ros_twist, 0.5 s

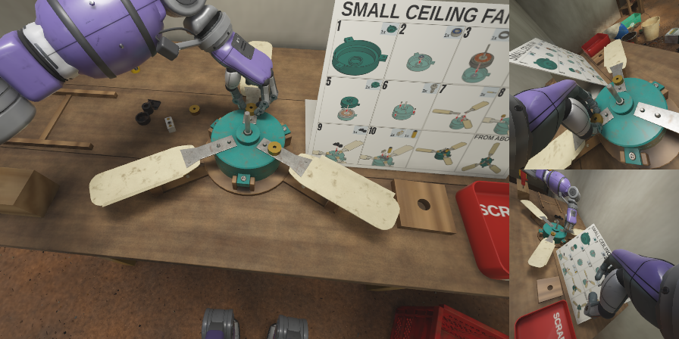R 364 -416 323, 0 -1 -100, 74 67 0, 16, tips 17 25 106, 17 69 108, 6 44 74, -10 40 66. L 510 50 94, 0 1 -100, 8 100 1, 17, tips 15 -32 124, 24 -64 125, 5 -65 124, -10 -40 59. Base. Head 6 61. Camera 159 6 470, 48 5 -88, 10 -100 0

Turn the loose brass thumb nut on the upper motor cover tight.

right_twist: {linear: {x: 0.000, y: 0.000, z: 0.000}, angular: {x: 0.00, y: 0.00, z: 0.00}}
right_gripper: {position: 0.016}
right_thumb: {thumb_x: 0.000, thumb_y: 0.000, thumb_z: 0.000}
right_index: {index_x: 0.000, index_y: 0.000, index_z: 0.000}
right_middle: {middle_x: 0.000, middle_y: 0.000, middle_z: 0.000}
right_ring: {ring_x: 0.000, ring_y: 0.000, ring_z: 0.000}
left_twist: {linear: {x: 0.001, y: -0.001, z: 0.003}, angular: {x: -0.01, y: -0.01, z: -0.66}}
left_gripper: {position: 0.016}
left_thumb: {thumb_x: -0.003, thumb_y: 0.034, thumb_z: 0.009}
left_index: {index_x: 0.005, index_y: -0.021, index_z: 0.006}
left_middle: {middle_x: 0.000, middle_y: -0.015, middle_z: 0.005}
left_ring: {ring_x: 0.000, ring_y: -0.001, ring_z: 0.001}
cmd_vel: {linear: {x: 0.000, y: 0.000}, angular: {z: 0.000}}
head: {pan: 0.00, tilt: 0.00}
